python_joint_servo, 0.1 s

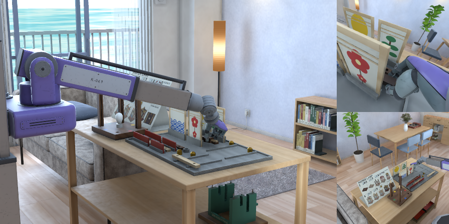R joints 10 74 210 41 -48 -29, 803 -12 824, -4 40 -91, 99 11 0, 18, tips 15 29 122, 24 63 123, 7 62 123, -8 29 69, -17 31 61. Torso joints 696. Base. Camera -514 -1709 1399, 53 82 -21, 84 -54 -1
arm.servo_j([0.181, 1.287, 0.210, 0.709, -0.834, -0.514])
arm.gripper.move(0.018)
arm.move_thumb(0.015, 0.029, 0.122)
arm.move_index(0.024, 0.063, 0.123)
arm.move_middle(0.007, 0.062, 0.123)
arm.move_ring(-0.008, 0.029, 0.069)
arm.move_little(-0.017, 0.031, 0.061)
torso.move(0.696)
base.move(0.000, 0.000, 0.000)

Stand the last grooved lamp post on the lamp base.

arm.servo_j([0.182, 1.333, 0.202, 0.683, -0.872, -0.475])
arm.gripper.move(0.004)
arm.move_thumb(0.015, 0.035, 0.121)
arm.move_index(0.023, 0.060, 0.123)
arm.move_middle(0.006, 0.058, 0.122)
arm.move_ring(-0.008, 0.029, 0.068)
arm.move_little(-0.016, 0.031, 0.062)
